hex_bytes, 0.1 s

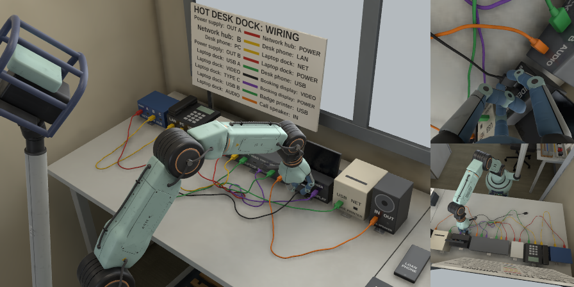R 180 1137 1323, 14 96 23, 62 -26 74, 26, tips 0 29 102, 16 9 149, -16 5 147. Base. Camera 1179, -4 58 81, 100 7 0

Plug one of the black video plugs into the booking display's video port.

80E7FC80280B7F4827EC0800800800800800800800800800800800800
